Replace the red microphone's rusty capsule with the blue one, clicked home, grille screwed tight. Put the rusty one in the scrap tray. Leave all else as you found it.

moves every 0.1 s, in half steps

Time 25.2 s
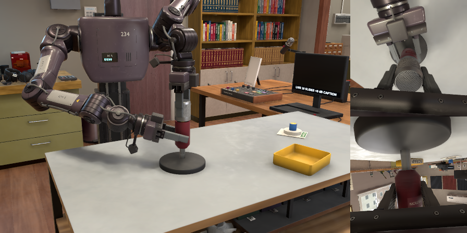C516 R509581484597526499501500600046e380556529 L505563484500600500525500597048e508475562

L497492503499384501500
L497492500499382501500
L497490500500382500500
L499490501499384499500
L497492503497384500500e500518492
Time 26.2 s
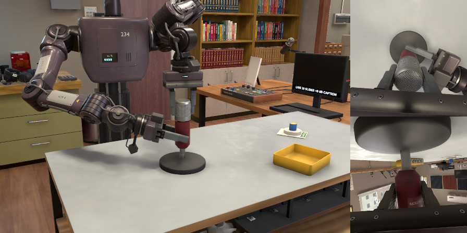C516 R509580484597526499501499600046e380556529 L505563484500600501406500465048e512482560

L500490503499382499500e487506493
L500490503499382499500e487506493
L500490503499384499500e487506493
L500490503500384500500e486506491
L500490503500382500500e484502493
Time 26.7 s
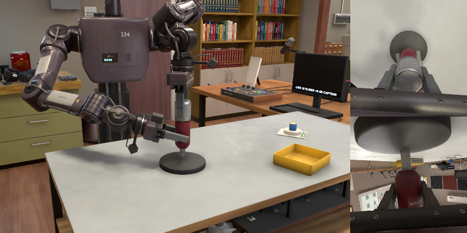C516 R510581484597526499501499600046e380556529 L505563484500600500487500401048e512482560

L500490503500382500500e484502493
L499492504500384500500e487506493
L500490506500384500500e489508491
L500490506500384500500e487506493
L499490504500384500500e484506493
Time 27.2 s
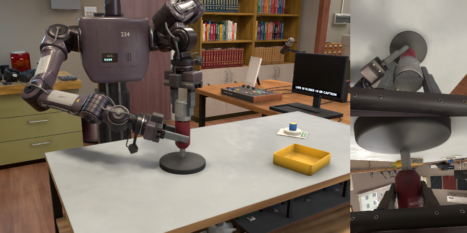C516 R510581484597526499501499600046e380556529 L505563484500600500576500435048e512482560

L499490504500386500500e486506491
L499490504500386500500e487506493
L499490504500384500500e487504496
L497492506499384501500e493514490
L497490506499394501500e496524487
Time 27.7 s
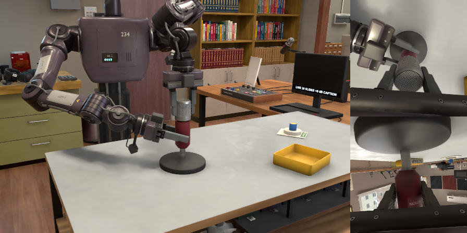C516 R509580484597526499501499600046e380556529 L505563484500600500588499547048e512483559

L499492504499434501500e493518490
L499492504499476501500
hold
hold
L496494504500504500510
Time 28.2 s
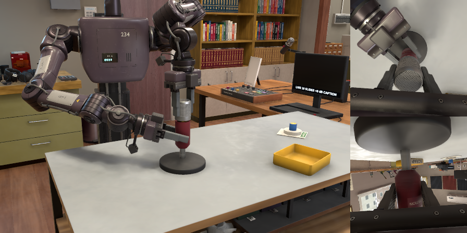C516 R510581484597526499501500600046e380556529 L505563484500600500570500571048e512485559

L496498504500516500509
L496498504499556501500
L499498504499596501500
L500502506500612500500
L499502507500614500500e482480501
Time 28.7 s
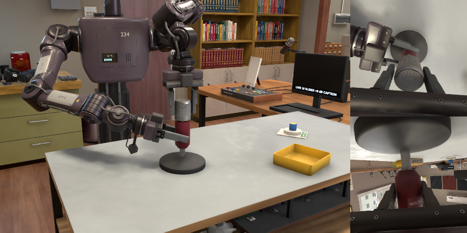C516 R509581484597526499501500600046e380556529 L505563484500600500598500518057e511482560

L500500506500614500500
L500498506500614500500e487494498
L500498506500612500500e493510493
L500500506500612500500e493510493
L500500506500614500500e492506494
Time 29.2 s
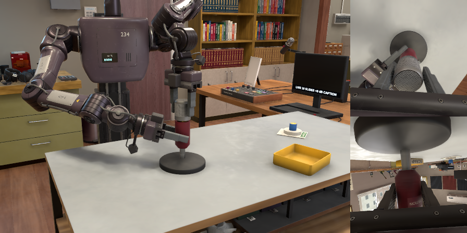C516 R509581484597526499501500600046e380556529 L505563484500600500562500422057e510479561

L499498504500614500500e490508493
L499498504500614500500e492508494
L499498504500614500500e494506497
L501498504500614500500e494510494
L501498504500614500500e496510496
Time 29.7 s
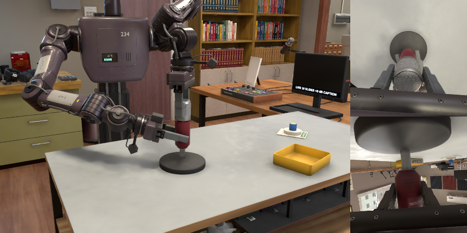C516 R509581484597526499501500600046e380556529 L505563484500600500460500408057e510479561

L500500506500614500500e494508494
L499498504500614500500e493508496
L499498504499614501500e493504496
L500498503499614501500e494506494
L501498504500614500500e493510493
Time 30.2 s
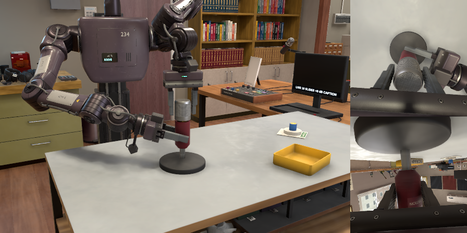C516 R509581484597526499501500600046e380556529 L505563484500600500400500492057e510478561

L500498506500614500500e493510493
L499498504500614500500e493508496
L500498506500614500500e493508496
L500500506500614500500e492508494
L500498503500614500500e492508494
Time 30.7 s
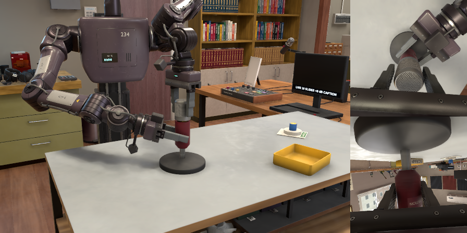C516 R509581484597526499501500600046e380556529 L505563484500600500447500585057e510478561

L499498504500614500500
L499498504500612500500
L500498506500612500500
L500498506500606500485
L499498504500566500500
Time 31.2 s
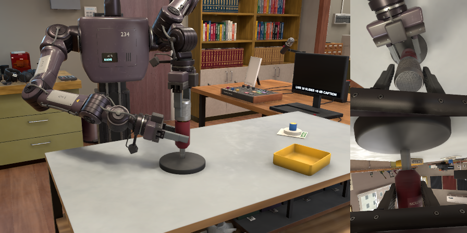C516 R509581484597526499501500600046e380556529 L505563484500600500547499588057e507473563

L500498503499524501500
hold
hold
L500498503500498500500
hold
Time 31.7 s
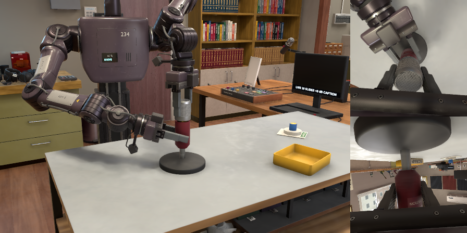C516 R509581484597526499501500600046e380556529 L505563484500600500556500583047e507473563

hold
L500496503500452500500
L499496501500402500500
L499494501500386500500
L500494503500384500500
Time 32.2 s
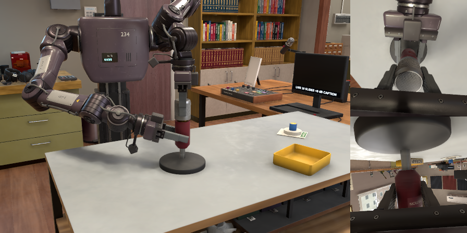C516 R509581484597526499501500600046e380556529 L505562484500600501502499600047e508476562

L500494503499384499500
L499496504500384500500
L499496504500386500500
L500498506500386500500
L500498506500386500500e494510494
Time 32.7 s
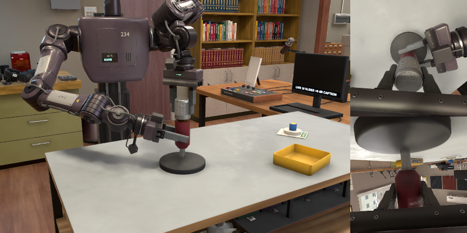C516 R509581484597526499501500600046e380556529 L505562484500600500408500538047e511483559

L499500507500386500500e492502497
L499498507499386499500e492504494
L499498504500386500500e492508494
L501498504500386500500e490506493
L500498506500384500500e492510491
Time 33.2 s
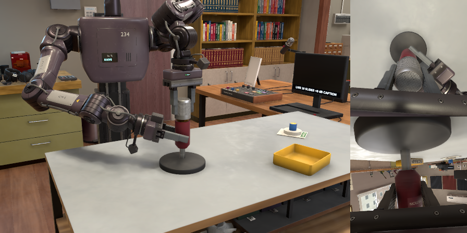C516 R509581484597526499501500600046e380556529 L505562484500600500423500436047e511482560

L500498506500384500500e492508494
L500498506500386500500e490506493
L499498504500386500500e490506493
L500498506500386500500e490506493
L500498506500386500500e490508493
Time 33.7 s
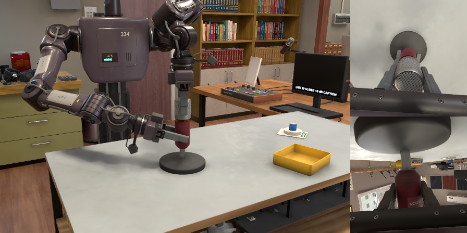C516 R509581484597526499501500600046e380556529 L505562484500600500520500402047e511482560

L500498506500384500500e490506493
L500498506500384500500e490506493
L500498506500386500500e490508493
L500498506500386500500e490508493
L499498504500386500500e490508493
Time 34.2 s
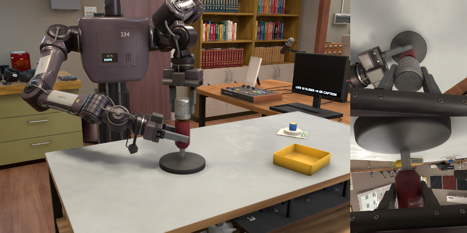C516 R509581484597526499501500600046e380556529 L505561484500600500596500473047e511482560

L499498504500384500500e490506493
L500498506500384500500e492506494
L500498506500386500500
L500498506500394500500
L499500507500434500500
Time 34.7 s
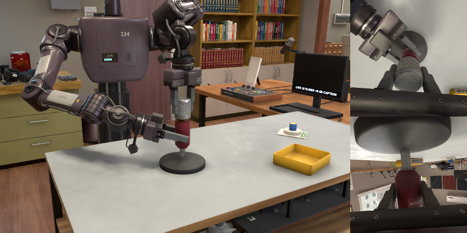C516 R509581484597526499501500600046e380556529 L505561484500600500578500563047e512484559

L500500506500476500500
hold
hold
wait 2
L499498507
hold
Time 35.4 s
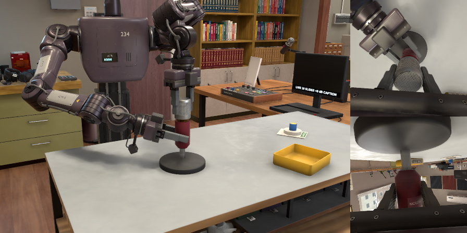C516 R509581484597526499501500600046e380556529 L505561484500600500571500571047e512485559

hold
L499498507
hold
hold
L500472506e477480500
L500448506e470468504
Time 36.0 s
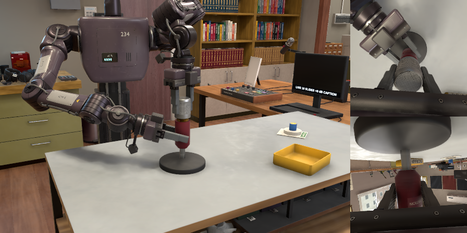C516 R509581484597526499501500600046e379556529 L505560484500600500571500571047e511483559

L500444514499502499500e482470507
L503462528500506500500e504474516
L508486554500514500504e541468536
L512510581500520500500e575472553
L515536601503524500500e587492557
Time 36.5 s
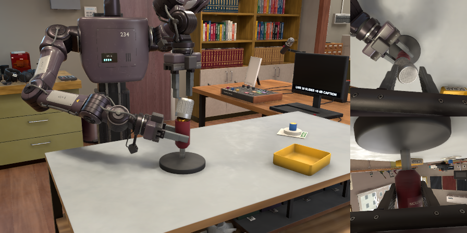C516 R509580484596526499501500600046e380556529 L505551494500600498578501563042e520472569

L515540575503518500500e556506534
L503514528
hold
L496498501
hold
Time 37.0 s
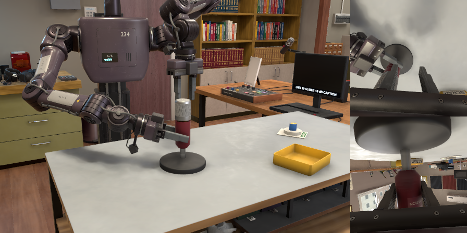C516 R510581485597526499501500600046e380556529 L507556503500600500582500557042e528472575

hold
R500498503 L499474496500500500522
L494450483
L492440458
L492444438e407490451
